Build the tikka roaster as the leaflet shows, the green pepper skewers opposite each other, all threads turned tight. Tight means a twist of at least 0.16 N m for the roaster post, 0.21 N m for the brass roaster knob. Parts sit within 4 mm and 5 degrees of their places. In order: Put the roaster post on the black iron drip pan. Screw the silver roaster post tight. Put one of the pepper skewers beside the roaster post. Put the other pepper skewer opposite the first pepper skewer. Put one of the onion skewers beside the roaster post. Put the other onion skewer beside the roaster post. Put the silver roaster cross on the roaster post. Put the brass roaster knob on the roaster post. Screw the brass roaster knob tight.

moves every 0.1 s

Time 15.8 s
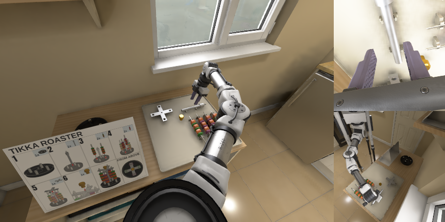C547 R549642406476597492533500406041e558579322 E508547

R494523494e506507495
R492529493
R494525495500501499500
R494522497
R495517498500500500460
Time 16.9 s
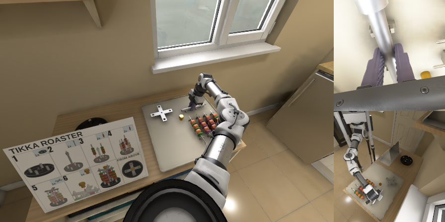C547 R545657403476597491532500405017e560586319 E508547

hold
R498484500500501500500
R494468498499504500500
R479463492495514501500e510481494
R462471485490524503500e508486496
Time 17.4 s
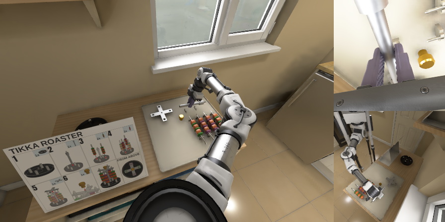C547 R539646401474596491520496402017e563582318 E508547

R451480482487529503500e506492495
R450485481486530502500e504494497
R449487480485530502500e502496498
R449487480484530502500e499497501
R449487480483530502500e498496502
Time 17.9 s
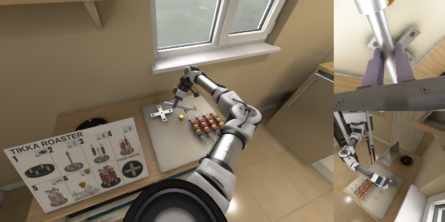C547 R516639393465592484473474407017e565579317 E508547

R448489480483530501500e497495503
R448489480482530501500e495496505
R448489480482529501500e495496504
R449490480481529500500e493497506
R449491481481528500500e492495507
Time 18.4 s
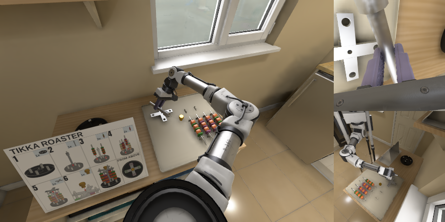C547 R487633382453585478430448451017e563576319 E508547

R449491481480528500500
R450490481480528500500
R449491481479527499500
R449492481479527499500e488494509
R449493481479526499500
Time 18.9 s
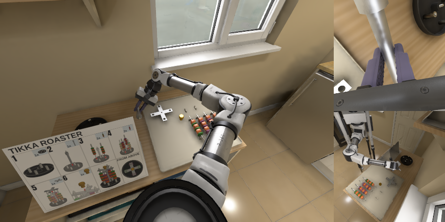C547 R460629372442577474419442509017e557574323 E508547

R449493481478526499500
R449495481477525499500
R450494482477525499500
R450495481477525499500
R450495481476525499500
